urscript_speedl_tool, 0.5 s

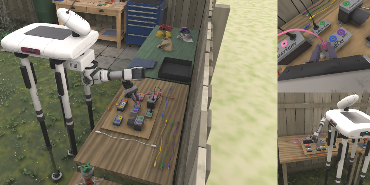R 27 1094 1455, 54 63 -55, -72 0 -70, 25. Base. Camera 1984, 2 57 82, 100 -4 0

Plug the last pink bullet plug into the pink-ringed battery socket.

speedl(in_tool([0.029, -0.009, -0.076, 0.00, -0.62, 0.00]), a=5)
rq_move(196)
set_base([0.000, 0.000, 0.000])
